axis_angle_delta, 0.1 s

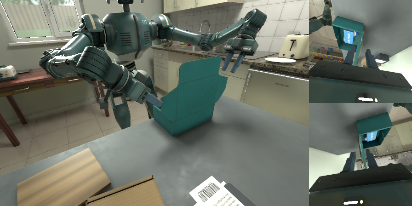R 575 -164 996, 0 74 -67, -100 1 1, 32. L 578 213 1035, -1 -50 -87, 100 0 -1, 32. Base. Camera 925 -370 1203, -76 45 -47, 52 85 -4

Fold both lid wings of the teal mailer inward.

right position: 0.1 2.7 -2.5; rotation: -0.45 0.88 0.12 0.1
left position: 0.0 -1.8 -3.2; rotation: 0.56 0.82 0.07 0.2
base: 0.0 0.0 0.0
